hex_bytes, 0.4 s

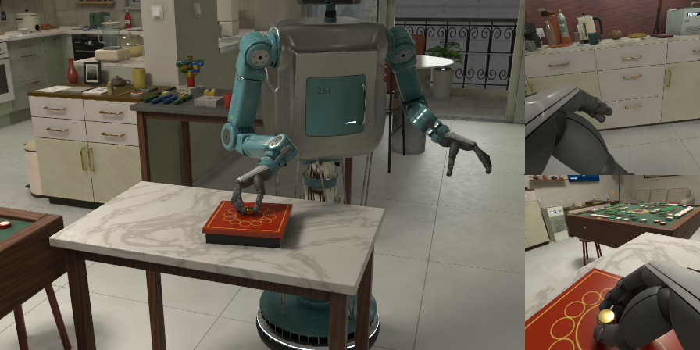R -44 603 1491, 3 72 -69, -100 0 -3, 16, tips 15 30 124, 24 60 126, 6 62 125. L 631 561 1683, 5 78 -62, -99 13 8, 96, tips 15 12 123, 21 -106 124, 4 -106 125. Base. Camera 668, 0 32 95, 100 1 0

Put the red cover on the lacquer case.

7DA802829800800800FBF800800800800800800800800800800800800800800800000800800800800800800800800800800800800
